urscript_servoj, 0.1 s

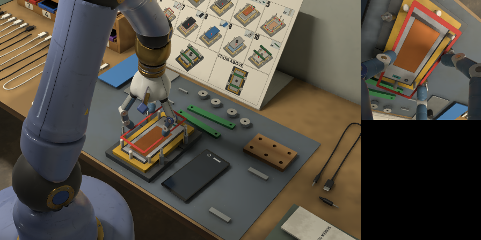R joints 17 17 32 124 -7 40 -71, 412 92 75, -1 8 -100, -1 100 8, 74, tips 0 -50 147, 36 23 146, -36 23 146. Torso joints 474. Base. Camera -268 -530 865, 60 47 -65, 63 -78 2
servoj([0.2912, 0.3007, 0.5541, 2.1721, -0.1231, 0.7021, -1.2441])
rq_move(122)
set_thumb([0.000, -0.050, 0.147])
set_index([0.036, 0.023, 0.146])
set_middle([-0.036, 0.023, 0.146])
set_torso([0.474])
set_base([0.000, 0.000, 0.0000])

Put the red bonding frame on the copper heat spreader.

servoj([0.2918, 0.3046, 0.5529, 2.1788, -0.1241, 0.6891, -1.2451])
rq_move(148)
set_thumb([0.000, -0.045, 0.147])
set_index([0.034, 0.019, 0.146])
set_middle([-0.034, 0.019, 0.146])
set_base([0.000, 0.000, -0.0001])
